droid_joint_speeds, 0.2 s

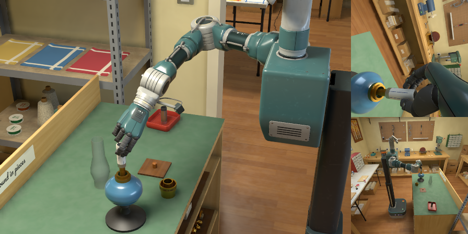R joints 88 32 -100 111 68 -35 -22, 509 95 268, 51 11 -85, -18 98 1, 20, tips 15 28 124, 24 61 126, 6 64 125, -10 41 58, -22 41 52. Torso joints 871. Base. Camera -16 1262 1084, 26 -83 -49, -96 -29 -1

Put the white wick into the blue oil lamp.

[-0.22, -0.02, -0.05, -0.06, -0.28, 0.09, 0.06, 0.95, 0.000, 0.000, 0.000, 0.000, 0.000, 0.000, 0.000, 0.000, 0.000, 0.000, 0.000, 0.000, 0.000, 0.000, 0.000, 0.000, 0.000, 0.000, 0.00]
